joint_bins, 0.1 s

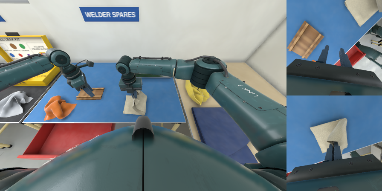R joints 80 -1 -94 73 81 -90 79, 452 50 895, -1 -12 -99, -8 -99 12, 3. L joints 74 64 -79 103 90 -82 -22, 447 288 936, 1 -17 -98, -87 -49 8, 34. Torso joints 416. Base. Head 0 52. Camera 105 0 1337, 62 0 -78, 0 -100 0

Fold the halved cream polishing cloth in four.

126 120 126 117 127 127 126 11 128 128 128 128 128 128 128 80 128 128 128 128 128 128
